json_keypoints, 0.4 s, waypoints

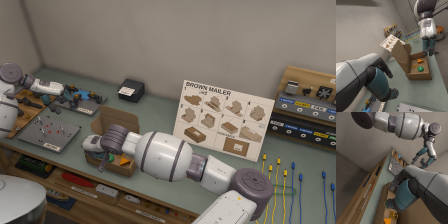R 627 42 130, 25 -2 -97, 35 94 7, 28, tips 22 34 154, 30 82 155, 6 83 155. L 800 253 209, 7 -23 -97, -33 91 -24, 24, tips 21 -27 153, 22 -89 154, 8 -54 93. Base. Camera -10 -298 1009, 73 8 -68, 14 -99 3
{"right": {"points": [596.0, 44.7, 245.8, 618.1, 19.5, 128.1, 634.9, 64.7, 131.5], "thumb": [21.5, 33.6, 153.5], "index": [30.3, 82.1, 154.8], "middle": [6.2, 82.6, 155.0]}, "left": {"points": [791.5, 280.5, 324.9, 793.3, 272.5, 203.2, 807.6, 232.7, 213.8], "thumb": [21.4, -27.5, 153.4], "index": [22.4, -88.7, 154.3], "middle": [8.5, -54.2, 92.9]}, "base": [0.0, 0.0, 0.000]}

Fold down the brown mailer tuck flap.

{"right": {"points": [595.7, 45.2, 246.0, 617.8, 19.8, 128.3, 634.7, 65.2, 131.7], "thumb": [21.4, 33.8, 153.5], "index": [30.3, 82.8, 154.8], "middle": [6.3, 82.7, 154.9]}, "left": {"points": [791.1, 281.1, 325.1, 793.0, 273.0, 203.4, 807.3, 233.3, 214.1], "thumb": [21.6, -27.4, 153.4], "index": [22.3, -88.8, 154.3], "middle": [8.7, -54.3, 93.4]}, "base": [-35.0, 68.8, -0.079]}
